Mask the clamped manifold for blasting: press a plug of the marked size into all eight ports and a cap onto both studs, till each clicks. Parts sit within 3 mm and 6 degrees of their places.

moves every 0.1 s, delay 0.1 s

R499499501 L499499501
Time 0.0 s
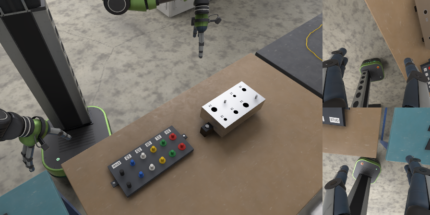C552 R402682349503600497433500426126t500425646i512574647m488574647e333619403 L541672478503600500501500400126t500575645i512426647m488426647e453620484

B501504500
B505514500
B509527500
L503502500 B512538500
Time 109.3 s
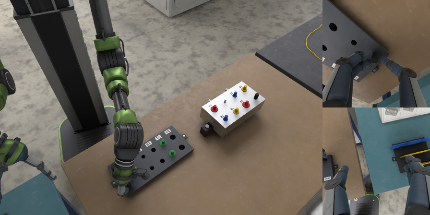C552 R398673315519585450411494455126t500425646i512574647m488574647e344661408 L467713331500600500469500405018t500518646i512483647m488483647e449655432

Lt500495500i500505500m500505500
Lt500495500i500505500m500505500
Lt500495500i500505500m500505500
Lt500495500i500505500m500505500
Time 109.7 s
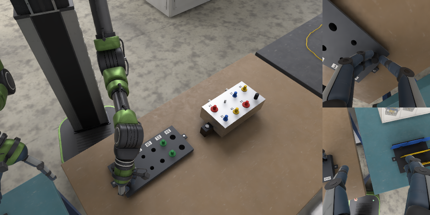C552 R398673315519585450411494455126t500425646i512574647m488574647e344661408 L467713331500600500469500405009t500513646i512487647m488487647e449655432

Lt500499500i500501500m500501500
Lt500496498i500503499m500503499
Lt500493496i500505497m500505497
Lt500492496i500506497m500506497
Lt500492497i500507497m500507497
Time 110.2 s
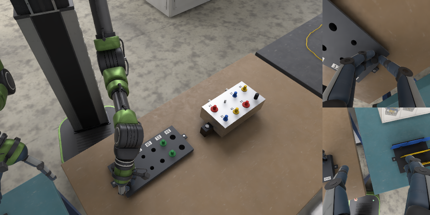C552 R398673315519585450411494455126t500425646i512574647m488574647e344661408 L467713331500600500469500405005t500511645i512488647m488489647e449655432

Lm500506498
hold
hold
L502485502
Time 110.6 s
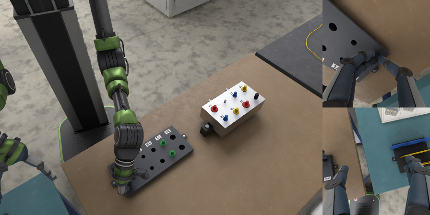C552 R398673315519585450411494455126t500425646i512574647m488574647e344661408 L466713331500600500469500405005t500511645i512488646m488489646e449655432

L505472506499499500500
L518462516494498498500
L530462529489497497500
L540466538484496495500
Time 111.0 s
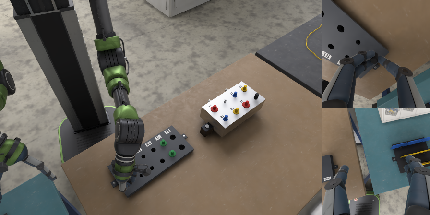C552 R398673315519585450411494455126t500425646i512574647m488574647e344661408 L470705333501600496470497405005t500511645i512488646m488489646e449658437

L544471543481495493500
L546475545479495491500
L548478545479494490500
L550480546483494490500
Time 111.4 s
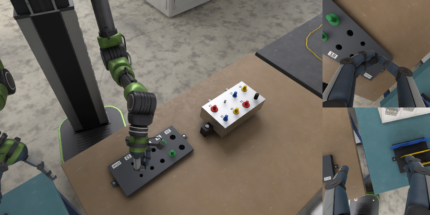C552 R398673315519585450411494455126t500425646i512574647m488574647e344661408 L484695346509596475474478406005t500511645i512489646m488489646e447665456

L551481547487493490500
L552483547493493492500
L553484547498492494500
L554485547501492496500
